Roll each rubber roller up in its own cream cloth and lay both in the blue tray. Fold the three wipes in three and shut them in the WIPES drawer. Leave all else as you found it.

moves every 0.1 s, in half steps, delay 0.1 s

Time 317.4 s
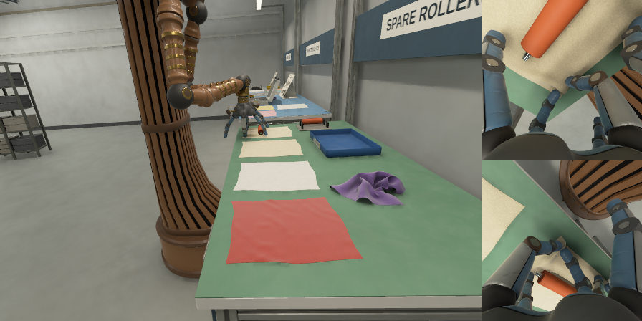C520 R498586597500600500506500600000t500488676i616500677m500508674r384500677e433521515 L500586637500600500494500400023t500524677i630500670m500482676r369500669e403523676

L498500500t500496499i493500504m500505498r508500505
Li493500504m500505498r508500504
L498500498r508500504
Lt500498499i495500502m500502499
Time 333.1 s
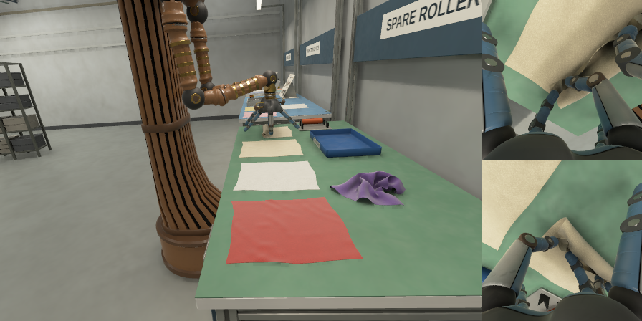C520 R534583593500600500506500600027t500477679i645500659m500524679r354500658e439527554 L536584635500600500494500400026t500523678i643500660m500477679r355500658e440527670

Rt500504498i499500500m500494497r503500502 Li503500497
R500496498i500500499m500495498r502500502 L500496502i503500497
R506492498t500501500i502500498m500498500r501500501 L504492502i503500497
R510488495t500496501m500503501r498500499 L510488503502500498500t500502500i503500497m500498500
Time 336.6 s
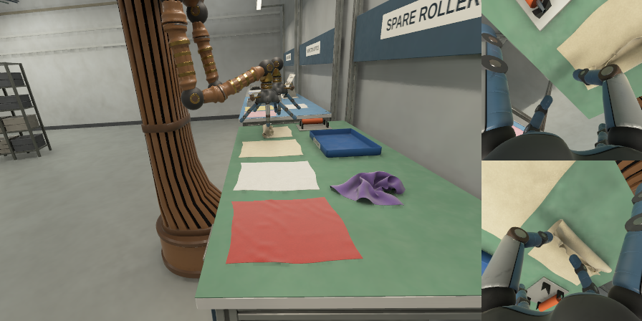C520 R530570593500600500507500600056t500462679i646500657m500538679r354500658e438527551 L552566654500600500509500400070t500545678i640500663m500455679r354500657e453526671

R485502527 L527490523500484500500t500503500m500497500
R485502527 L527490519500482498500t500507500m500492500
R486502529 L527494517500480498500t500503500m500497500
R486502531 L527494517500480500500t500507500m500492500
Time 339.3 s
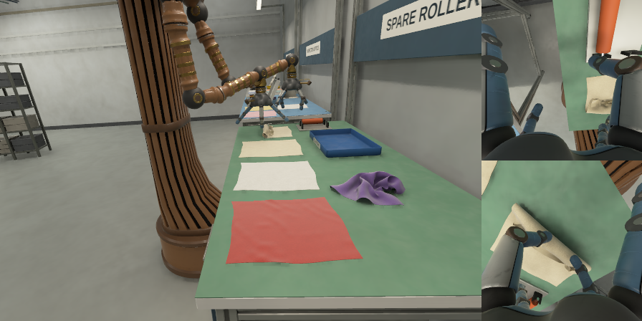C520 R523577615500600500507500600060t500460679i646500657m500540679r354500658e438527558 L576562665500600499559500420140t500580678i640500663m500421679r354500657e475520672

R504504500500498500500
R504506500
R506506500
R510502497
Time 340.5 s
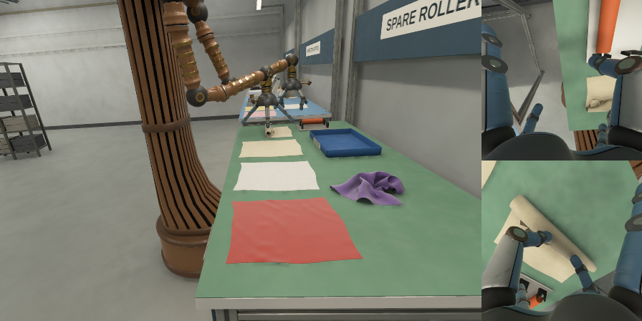C520 R532577614500600500506500600059t500460679i646500657m500540679r354500658e440526567 L576562665500600499559500420140t500580678i640500663m500421679r354500657e475520672

R518500497
R516502497
R516502497
R518504497
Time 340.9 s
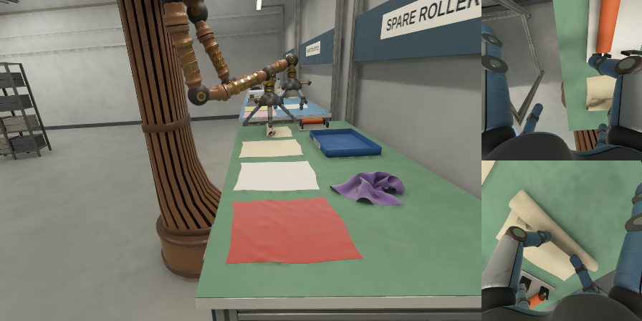C520 R535577614500600500505500600059t500460679i646500657m501539679r354500658e441525572 L576562665500600499559500420140t500580678i640500663m500421679r354500657e475520672

R518506497
R516506495
R514508495m498502501
R514510497m499502501
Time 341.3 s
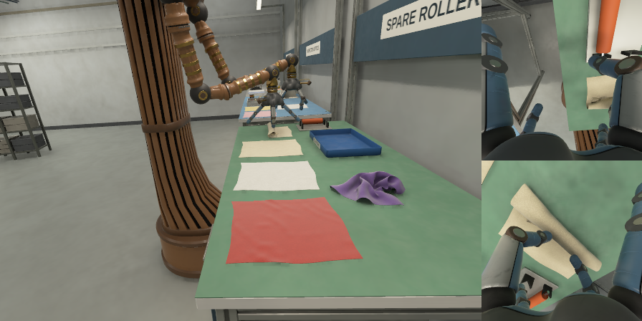C520 R540577614500600500506500600059t500460679i646500657m500539678r354500658e443524577 L576562665500600499559500420140t500580678i640500663m500421679r354500657e475520672

R514508497
R506506498
Rm501502501
hold
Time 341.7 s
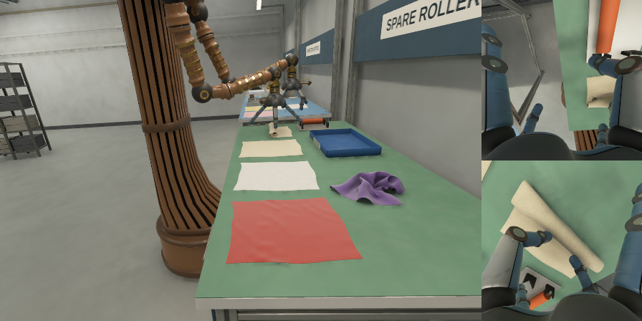C520 R542578614500600500506500600058t500461679i646500657m498539679r354500658e445523580 L576562665500600499559500420140t500580678i640500663m500421679r354500657e475520672

Rm502503501
hold
hold
Rm503503502
Rt500499501
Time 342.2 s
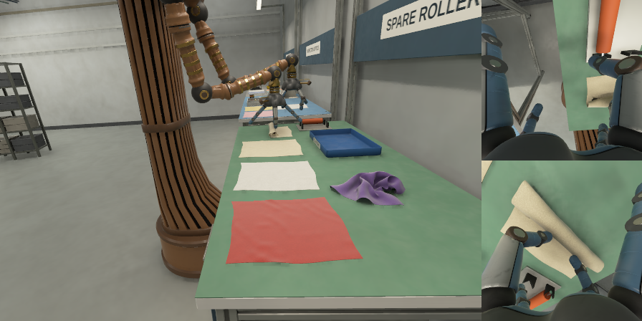C520 R542578614500600500506500600059t500461678i646500657m498539679r354500658e445523579 L576562665500600499559500420140t500580678i640500663m500421679r354500657e475520672

R498496498
R498490498m504503501
R496486500
R490482501502502500500m500500499
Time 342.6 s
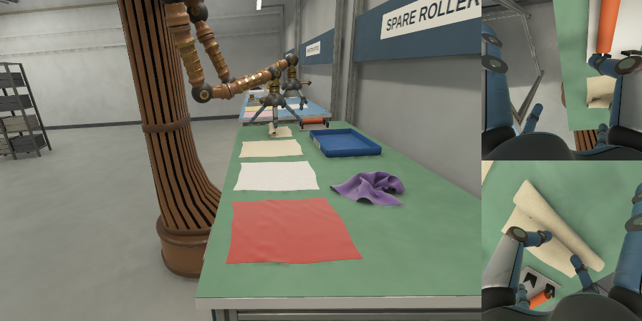C520 R542577614500600500506500600061t500460679i646500657m501541680r354500658e445523579 L576562665500600499559500420140t500580678i640500663m500421679r354500657e475520672

R476486499m498498499
R466492498500500500500
R456500500t500501499
R456504500
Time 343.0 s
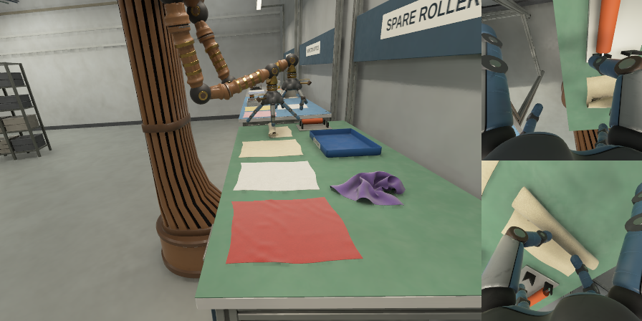C520 R538575614500600500506500600061t500460679i646500657m500540679r354500658e443524575 L576562665500600499559500420140t500580678i640500663m500421679r354500657e475520672

R470508500
R488510501
R500510500
R504508500
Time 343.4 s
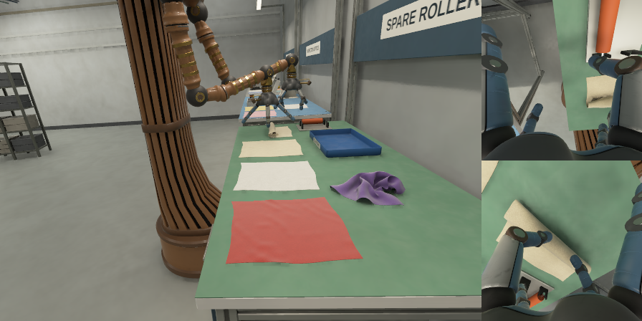C520 R532577614500600500506500600059t500461679i646500657m500540679r354500658e440526568 L576562665500600499559500420140t500580678i640500663m500421679r354500657e475520672

R506506498
R506504498
R510500497e503496524
R516498497t500499501
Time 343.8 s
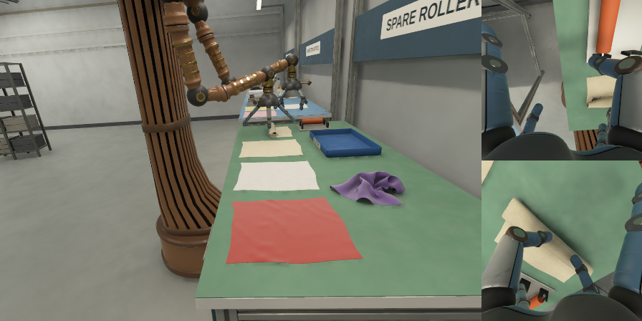C520 R533578614500600500506500600059t500461678i646500657m501540679r354500658e441526570 L576562665500600499559500420140t500580678i640500663m500421679r354500657e475520672

R518498497
R520498497m499500500
R520500497
R520500497t500498501
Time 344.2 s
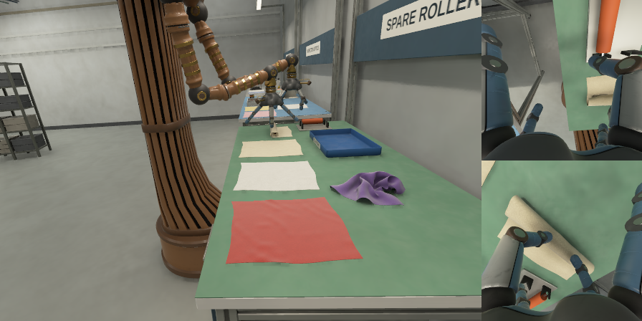C520 R538577614500600500506500600059t500461679i646500657m501540679r354500658e442524575 L576562665500600499559500420140t500580678i640500663m500421679r354500657e475520672

R520502497m499500500
R520502497
R520502497
R520502497
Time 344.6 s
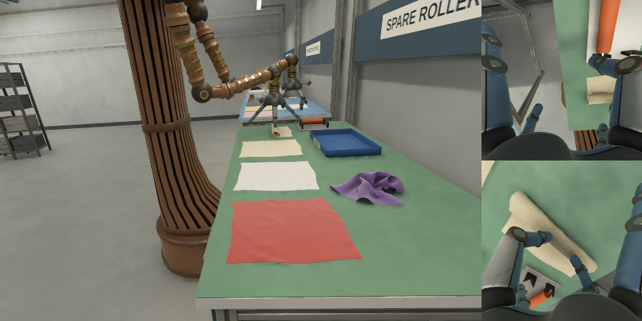C520 R542577614500600500506500600059t500461679i646500657m500540679r354500658e445523580 L576562665500600499559500420140t500580678i640500663m500421679r354500657e475520672

R520504497t500497501
R518504497
R518506497
R518508497m500501500
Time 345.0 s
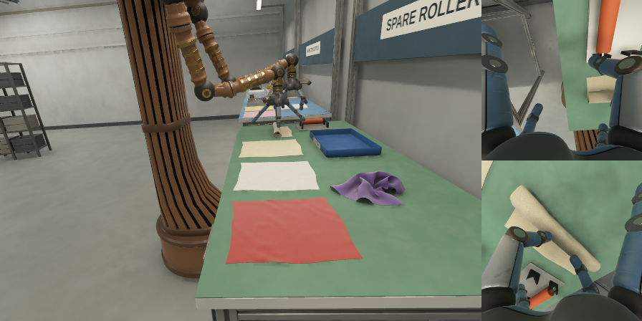C520 R547577614500600500506500600059t500461679i646500657m500539679r354500658e448521584 L576562665500600499559500420140t500580678i640500663m500421679r354500657e475520672

R518508495e513490519
R516510495e511492517
R508508498
Rm501502501
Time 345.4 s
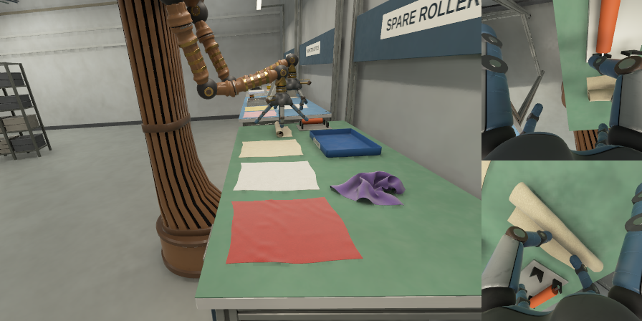C520 R552578613500600500506500600059t500460679i646500657m500539678r354500658e451520588 L576562665500600499559500420140t500580678i640500663m500421679r354500657e475520672

hold
Rt500499500
hold
Rm501502502
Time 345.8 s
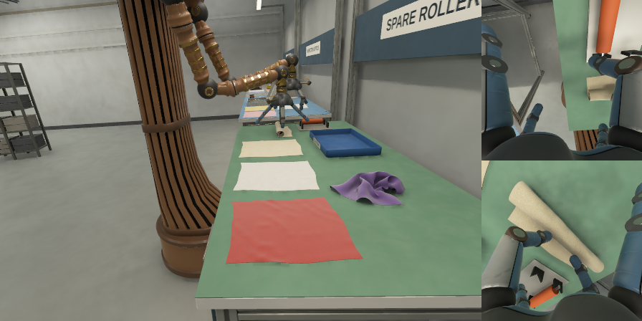C520 R552578613500600500506500600059t500460679i646500657m499539678r354500658e451520588 L576562665500600499559500420140t500580678i640500663m500421679r354500657e475520672

hold
R496502496m502503502
R498498494
R498492494
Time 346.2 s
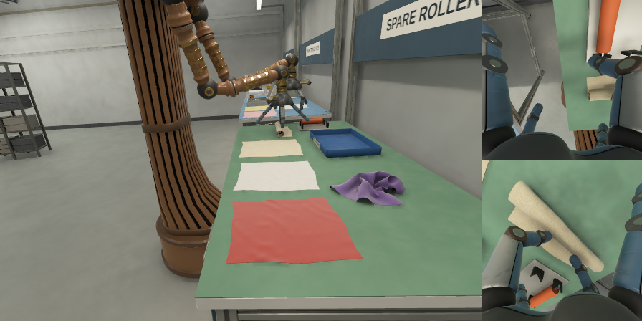C520 R552578613500600501506499600059t500460679i646500657m499539679r354500658e451520588 L576562665500600499559500420140t500580678i640500663m500421679r354500657e475520672

R492484496t500501500
R484482499m499500500
R474488501m499499499
R464494502
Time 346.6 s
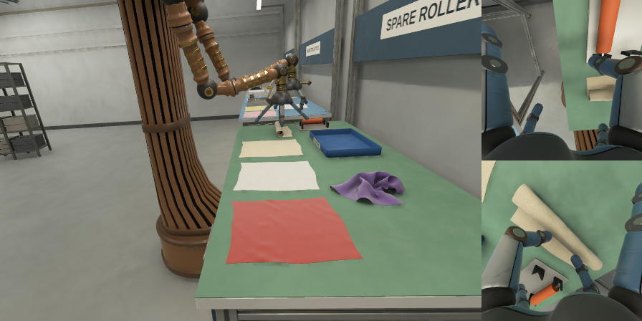C520 R551576613500600500506500600061t500460679i646500657m501541680r354500658e450520587 L576562665500600499559500420140t500580678i640500663m500421679r354500657e475520672

R456500500
R460506500500500500500m500499500
R476510499
R494510498
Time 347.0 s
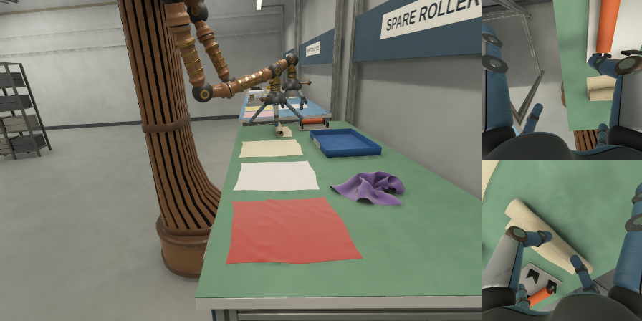C520 R543576613501600500506500600060t500460679i646500657m500540679r354500658e445523580 L576562665500600499559500420140t500580678i640500663m500421679r354500657e475520672

R502508500
R504508500
R504508498
R506504498
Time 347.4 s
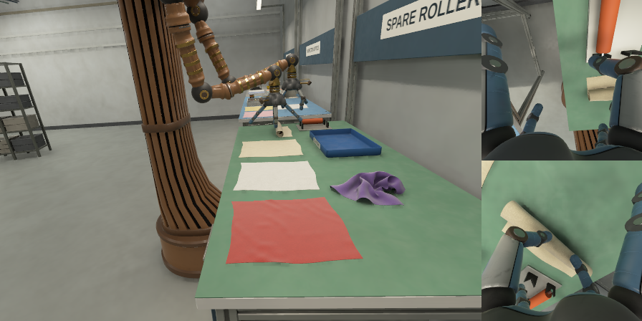C520 R543577613500600500506500600059t500460679i646500657m500539679r354500658e445523580 L576562665500600499559500420140t500580678i640500663m500421679r354500657e475520672

R512498497
R518496497
R520498497e514490529
R520498497m499501499
